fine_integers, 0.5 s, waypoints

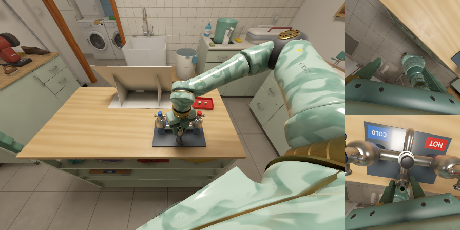R 382 -201 96, 0 0 -100, -8 -100 0, 39. L 413 303 281, 0 0 -100, 0 -100 0, 110. Base. Head -27 48. Camera 131 -36 538, 59 -30 -75, -45 -89 0
38204,-20051,9609,-31348,1266,7,3874,41325,30299,28076,31416,10,-25,11000,0,0,0,-4700,8419

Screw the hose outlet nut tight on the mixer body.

38163,-20033,9603,-31326,-1653,4,0,41322,30324,28062,31415,8,-16,11000,-2,15,-1,-4640,8423
